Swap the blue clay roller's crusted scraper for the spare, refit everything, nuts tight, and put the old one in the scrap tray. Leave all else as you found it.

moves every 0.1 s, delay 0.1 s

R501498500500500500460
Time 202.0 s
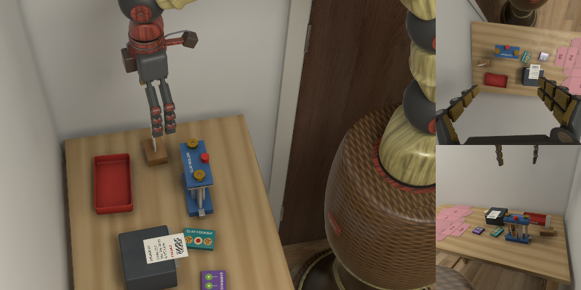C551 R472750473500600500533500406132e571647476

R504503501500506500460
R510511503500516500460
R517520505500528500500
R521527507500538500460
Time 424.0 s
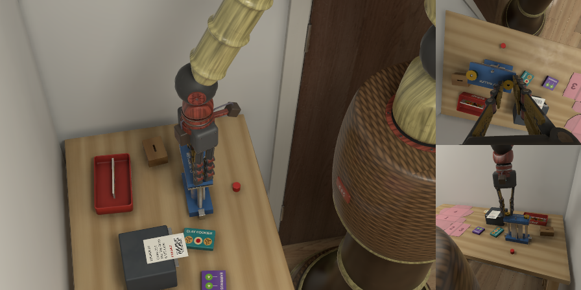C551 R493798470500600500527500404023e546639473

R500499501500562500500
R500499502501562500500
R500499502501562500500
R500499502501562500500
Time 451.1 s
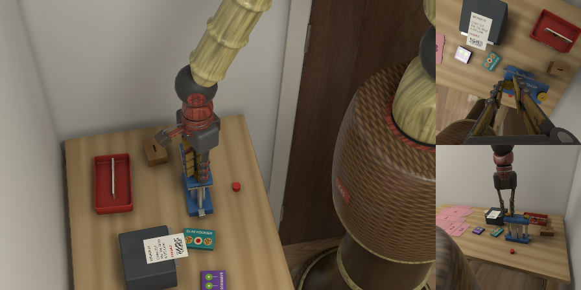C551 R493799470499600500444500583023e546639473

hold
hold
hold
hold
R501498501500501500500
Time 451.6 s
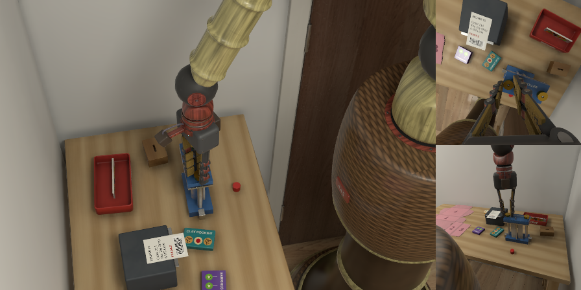C551 R493799470500600499445500583031e546639473

hold
R500499500
hold
hold
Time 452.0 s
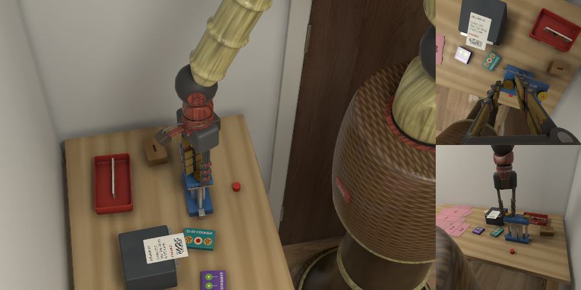C551 R493799470500600499445500584034e546640473

hold
R503488502500499500500
R506480504500496500500
R513482510500481500500
R522489515500466500500
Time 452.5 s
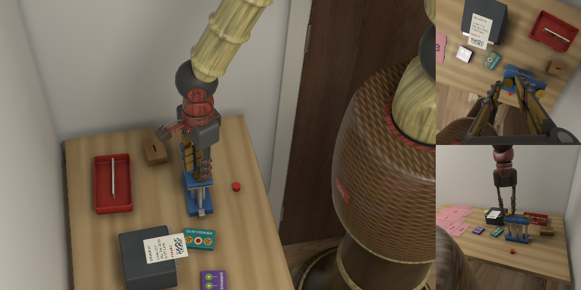C551 R494794471499600500441500581034e550635475

R526485518500460500500
R524479518500462500500
R521488515500467500500
R519506513501472500500
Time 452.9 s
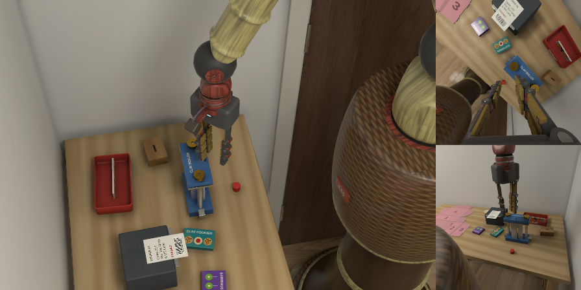C551 R504788478499600499408499539034e559629478

R516529511501476499500
R514545510500479499500
R513553509500481500500
R513553509500482501500
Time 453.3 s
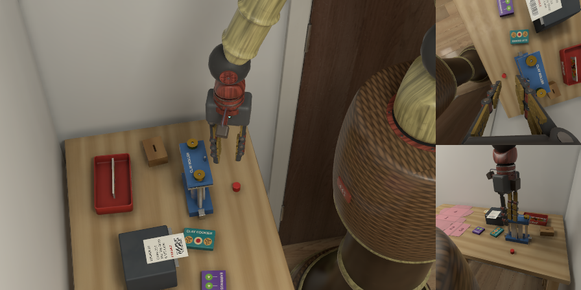C551 R510802482500600499400500505034e550639481

R513550508500483501500
R512544507501485501500
R508531504501490501500
R504519502
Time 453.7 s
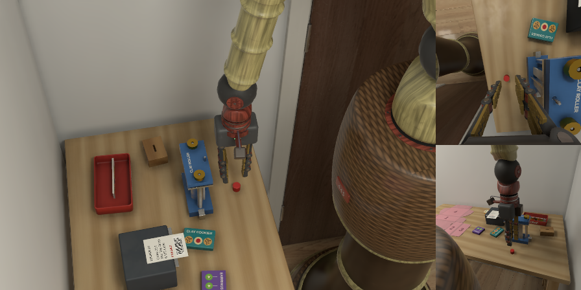C551 R515823486500600500402500482034e540653484

R501507501
R502501500500500500500
hold
hold
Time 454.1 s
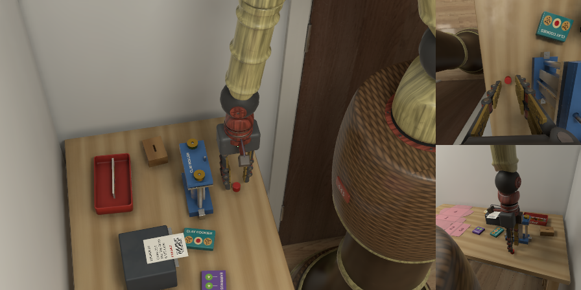C551 R515826486500600500402500480034e538655484

hold
R501508499
R502517499
R503518499
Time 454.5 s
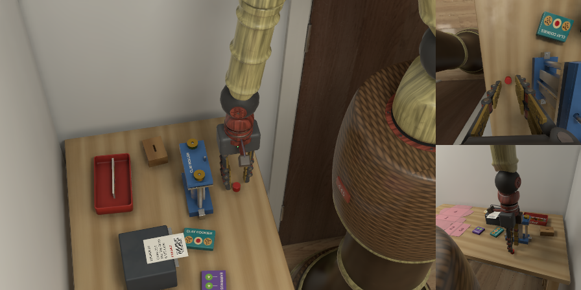C551 R515829486500600500402500480034e536659484

R501511500500500501465
R501504500
hold
hold
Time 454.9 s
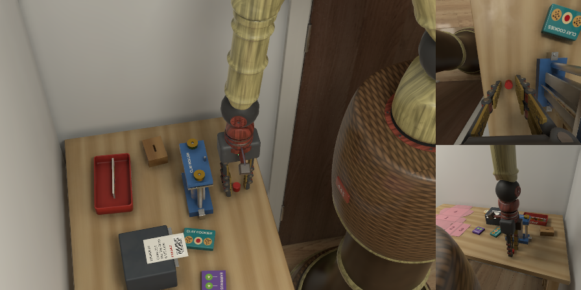C551 R515833486500600500402500480034e535662484

hold
hold
hold
hold
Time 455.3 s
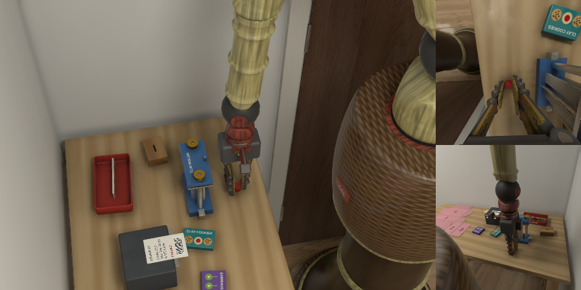C551 R515833486500600500402500480018e535662484

hold
R500485499
R497470499
R493456499
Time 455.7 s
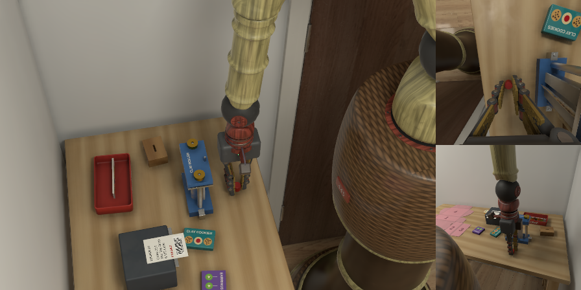C551 R515830486499600500402499480017e538657484

R491449498
R488445497
R486444497
R484447496
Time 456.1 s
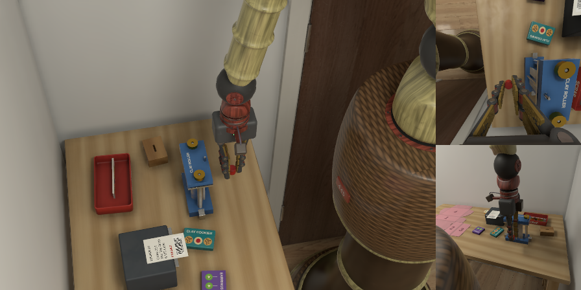C551 R510809485499600500402499480017e549640482

R480454496
R474470495
R470487495
R477500496
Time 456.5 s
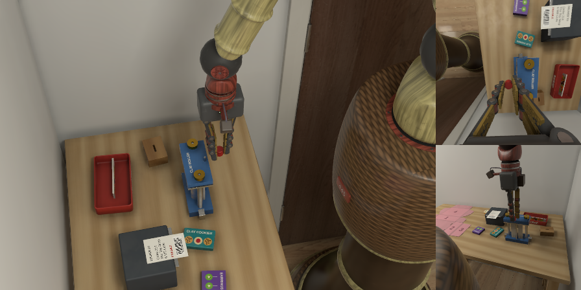C551 R501793483500600500402500481017e552634480

R488505498
R498504499
hold
R502498500
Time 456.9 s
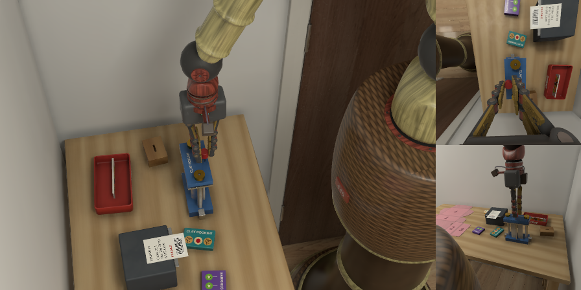C551 R496795482500600500402500480017e550636480

hold
hold
hold
hold
